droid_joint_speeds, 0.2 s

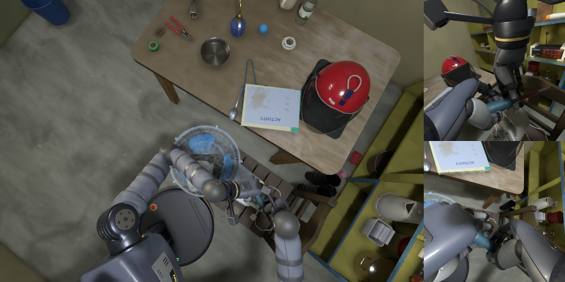R joints 97 11 -86 79 -91 94 -114, 520 25 1014, -50 -2 -87, 87 3 -50, 18, tips 15 30 124, 21 65 126, 4 62 125, -13 58 121, -27 60 109. L joints 42 29 -31 128 36 -87 63, 518 69 1018, 16 -49 -86, -98 -1 -18, 21, tips 15 -29 124, 23 -65 125, 5 -66 125, -11 -43 56, -22 -42 51. Torso joints 656. Camera 413 237 1897, 5 12 -99, 89 -45 -1

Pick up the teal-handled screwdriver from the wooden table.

[0.00, 0.00, 0.00, 0.00, 0.00, 0.00, 0.00, 0.97, 0.005, 0.039, -0.024, -0.003, -0.023, -0.015, 0.002, -0.009, -0.007, 0.003, -0.006, -0.001, 0.000, 0.000, 0.000, 0.00, 0.00, 0.00, 0.00, 0.00, 0.00, 0.00, 0.93, -0.003, 0.030, 0.019, 0.002, -0.011, 0.001, -0.001, -0.018, 0.010, 0.000, 0.000, 0.000, 0.000, 0.000, 0.000, 0.000]
